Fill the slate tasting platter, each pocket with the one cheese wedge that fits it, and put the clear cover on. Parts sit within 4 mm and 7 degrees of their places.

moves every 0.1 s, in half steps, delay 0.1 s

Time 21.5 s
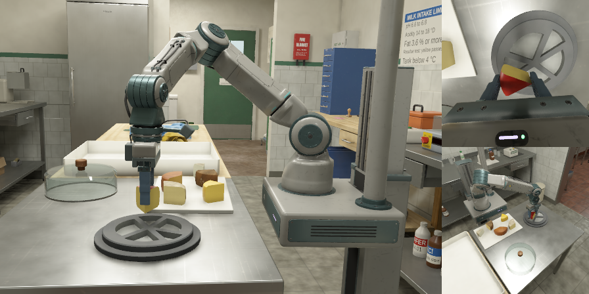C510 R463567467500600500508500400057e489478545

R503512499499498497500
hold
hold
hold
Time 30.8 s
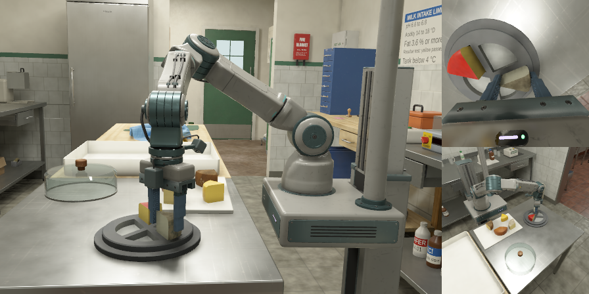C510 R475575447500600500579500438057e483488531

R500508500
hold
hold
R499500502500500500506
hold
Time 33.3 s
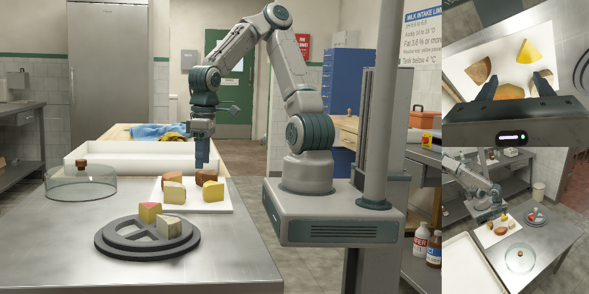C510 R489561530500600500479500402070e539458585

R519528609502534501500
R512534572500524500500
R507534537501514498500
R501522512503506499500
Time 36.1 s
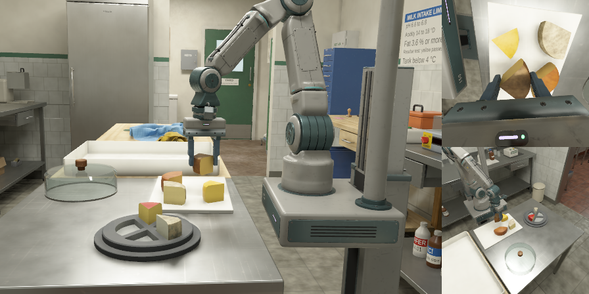C510 R489562529500600501401500484057e550447562

R483500430498590499500e470498452
R484500431498592499500e465504472
R483500425500598500500e458508480
R482500421500604500500e453510478
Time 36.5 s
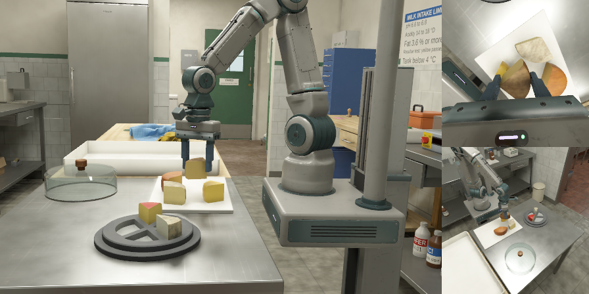C510 R485562514500600500413500549057e543446550

R482500418500606500500e452510475
R482500416500608500500e452512470
R482500416500608500500
R481500414500608500500
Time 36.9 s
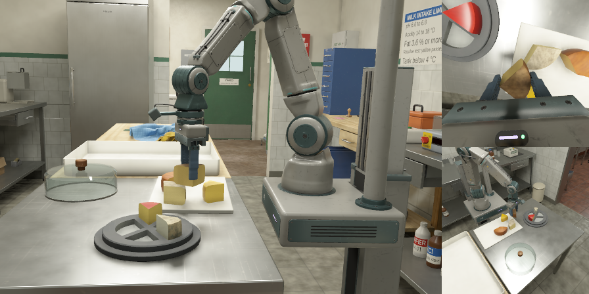C510 R482562497500600501473499596057e533448545

R480500411499608502500
R480500406499606502500
R479500401497604501500
R479502401498598499500e457526442
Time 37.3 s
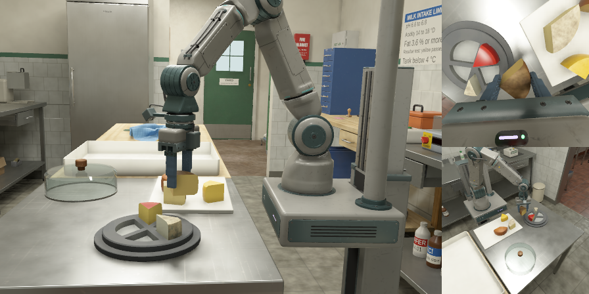C510 R477562477500600501548499587057e524452534

R481506414500580500500e461528446
R486516436499556502500
R492534465499530502500
R499542488
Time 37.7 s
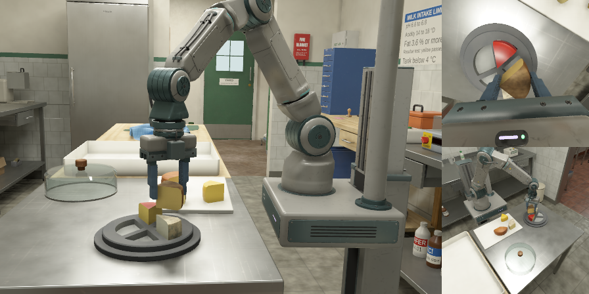C510 R474564461500600500585500552057e516457523

R501534498
R500518500
hold
hold
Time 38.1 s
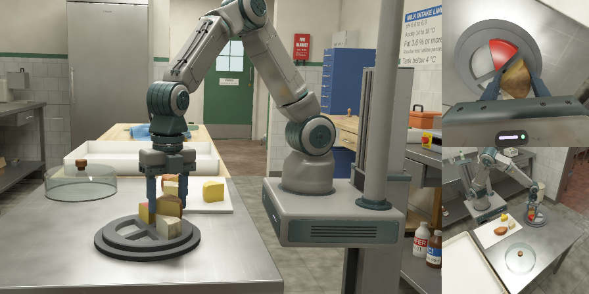C510 R474571460500600500586500550057e513460519

hold
hold
hold
R500510500500502500500
R500520500
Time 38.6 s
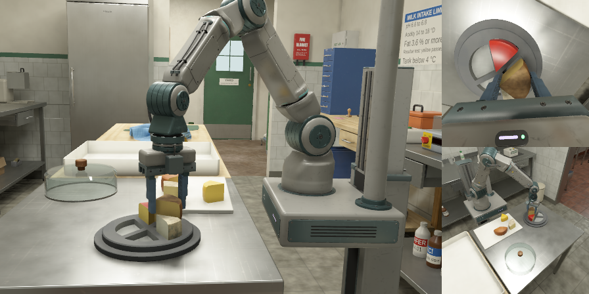C510 R474571460500600500586500550057e513460520

R500522500
R500518500
R500516500
R500514500
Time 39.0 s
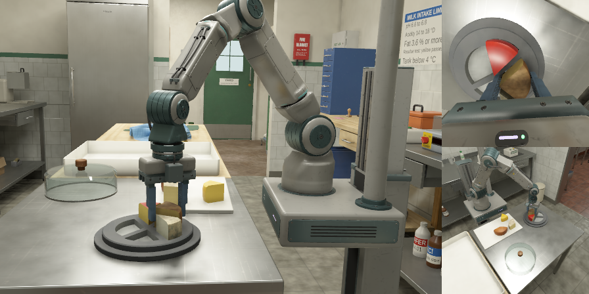C510 R474575460500600500587500550057e511462518

R500508500
hold
hold
R500502500500500500506
hold
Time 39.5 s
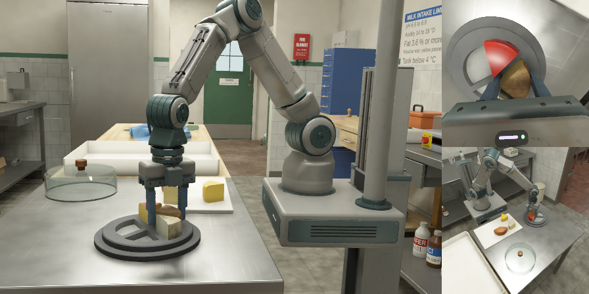C510 R474577460500600500587500550057e510463517

hold
hold
R500488500
R500470500
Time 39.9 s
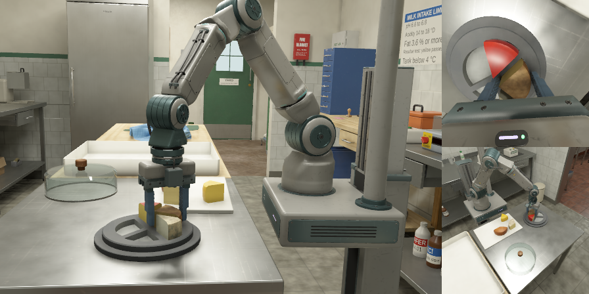C510 R474577460500600500587500550063e510463517

R499448502
R501430503
R507434519500506500504
R520454547500514500500e545466539
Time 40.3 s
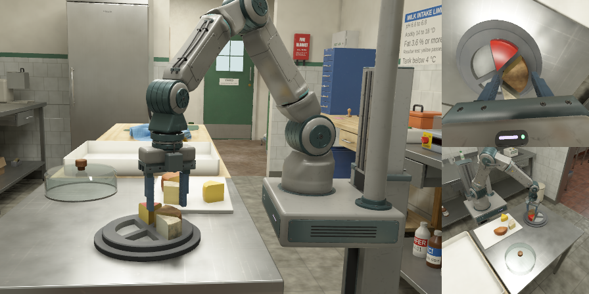C510 R474567460500600500587500550063e515459520

R535476581500522500503
R543488605500532500500
R549494616500538500500
R550498619500542500500
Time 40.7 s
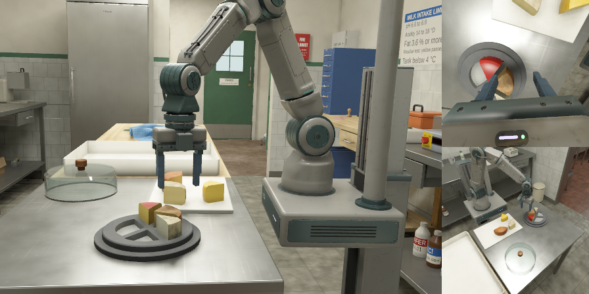C510 R480561475499600500593501536070e527451529

R551500620500544500500
R551504620501542498500
R547514611501538498500
R541528599500532500500
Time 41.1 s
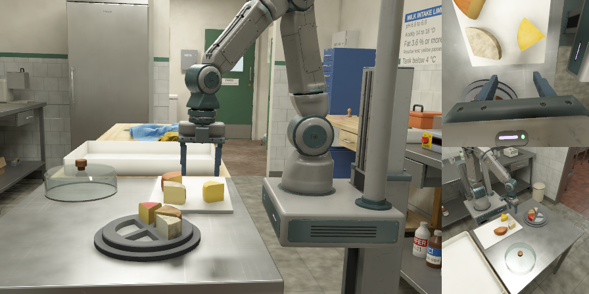C510 R490561501499600500600501505070e547445535

R530536572500524500500
R517536539501514498500
R507528514501508498500
hold
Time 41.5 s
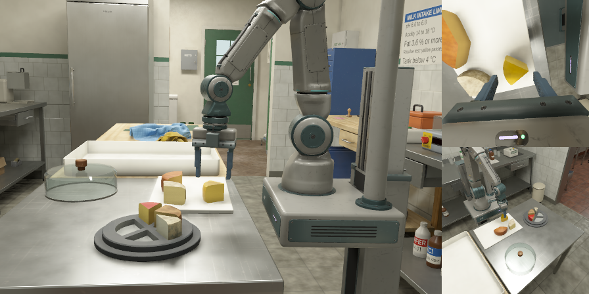C510 R497567516499600499599500487070e552444537

hold
hold
R498500499
hold
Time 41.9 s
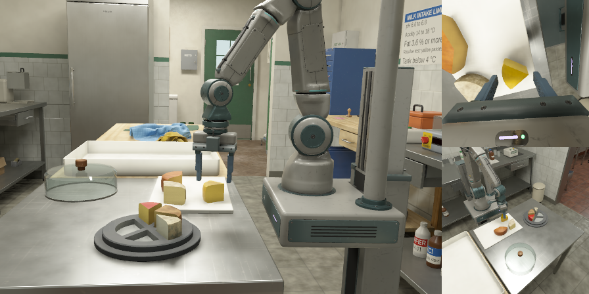C510 R497569517500600500599500485070e551444537

R500502500
R501518503
R500532504502500501497
R500536504
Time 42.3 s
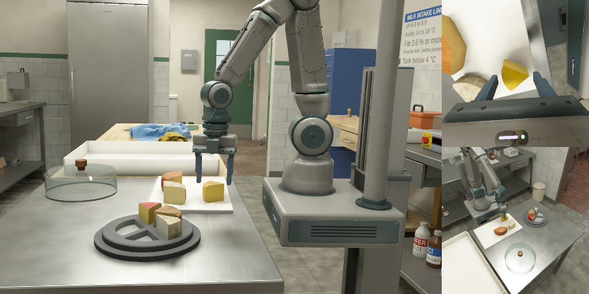C510 R497572517500600500599500485068e549444537

R501530503500500500497
R500518500
R500508500500500500497
hold
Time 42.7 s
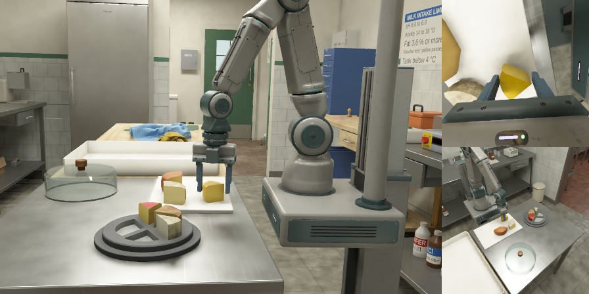C510 R497577517500600500599500485061e542446537

R500500500500500500497
hold
R500500500500500500497
R500496500
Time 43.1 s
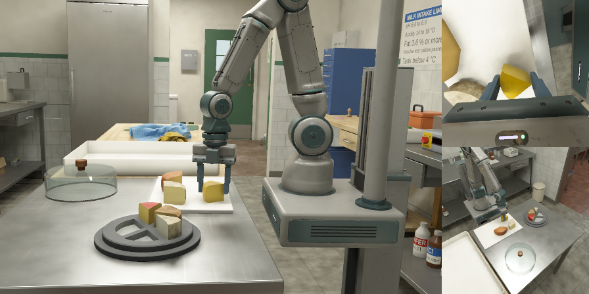C510 R497577517500600500599500485058e542446537

R500482500500498500500
R498462495500492500500
R491438478500476500500
R479422457500462500500
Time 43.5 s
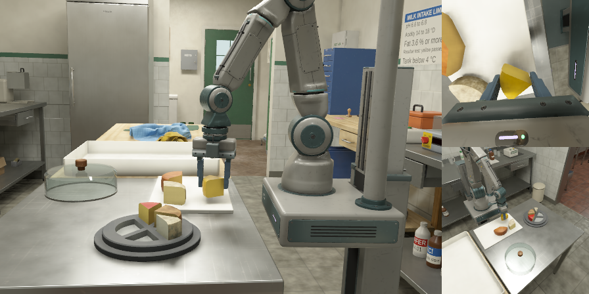C510 R497573517500600500599500488057e546445537

R462434426500448500500
R452458402500438500500
R445482387500432500500
R446494386500428500500
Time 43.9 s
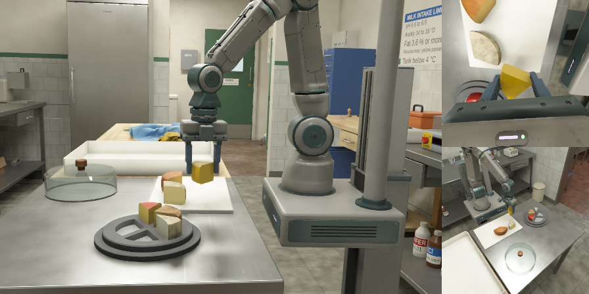C510 R489560500499600500596500530057e548444535

R446500386500426500500e399530483
R446500386498424499500
R446500386498426499500
R447502384499428502500
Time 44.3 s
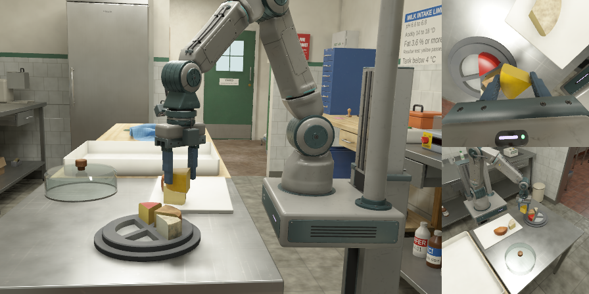C510 R477559475500600500566500575057e528451531

R449504385499434502500
R448508391499442502500
R457516409500454500500
R467524429500466500500
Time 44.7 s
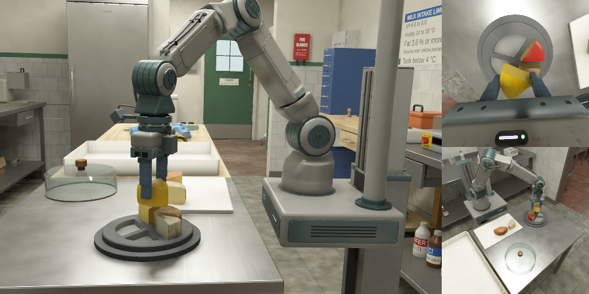C510 R467560451500600500525500597057e510462521

R482538463497482501500
R494548488497494501500e474526490
R500540500
R499522502
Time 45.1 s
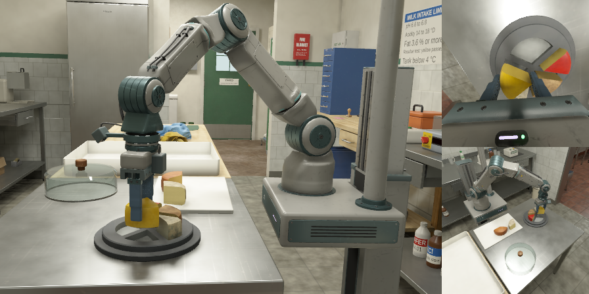C510 R464569444500600500513500599057e501471514

R501508503
hold
R500500500
hold
R500500500
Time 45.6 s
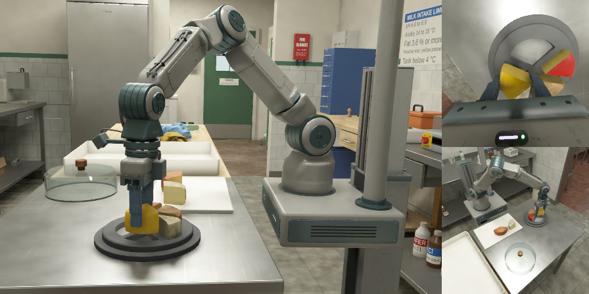C510 R463571444500600499514501599057e500472514

R500506500
R502516501
R502520501
R500518500
